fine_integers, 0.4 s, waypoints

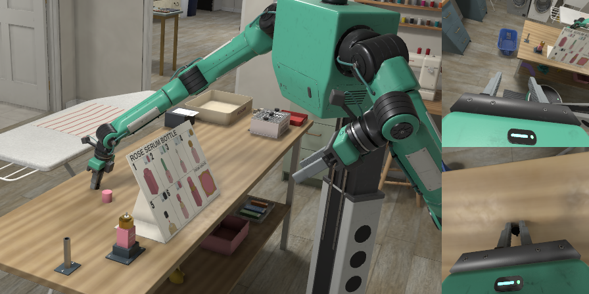R 615 -540 16, 19 -17 -97, -67 -74 0, 18. L 398 476 492, 54 -50 -68, -68 -74 0, 60. Camera 976 1333 923, -39 -85 -36, -92 39 7
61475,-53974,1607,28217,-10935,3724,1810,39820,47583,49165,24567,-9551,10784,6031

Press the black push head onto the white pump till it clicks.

61574,-53669,3518,28271,-10814,3718,805,39808,47578,49176,24572,-9528,10792,6031
